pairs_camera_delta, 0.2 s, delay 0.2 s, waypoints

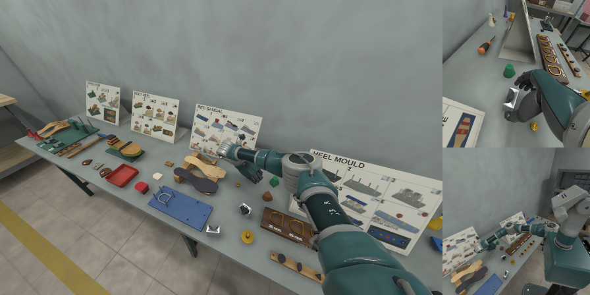R 163 130 774, 26 45 86, 79 41 -46, 68, tips 15 5 125, 21 88 125, 4 88 126, -12 88 122, -28 90 109. Base. Camera 672, 0 -75 -66

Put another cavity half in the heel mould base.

position x=+4 y=+7 z=+13 rotation rx=+0.0 ry=-0.1 rz=+0.0 thumb thumb_x=+0 thumb_y=+0 thumb_z=+0 index index_x=+0 index_y=+0 index_z=+0 middle middle_x=+0 middle_y=+0 middle_z=+0 ring ring_x=+0 ring_y=+0 ring_z=+0 little little_x=+0 little_y=+1 little_z=+0 | base forward=+0 left=+0 turn_left=+0.0
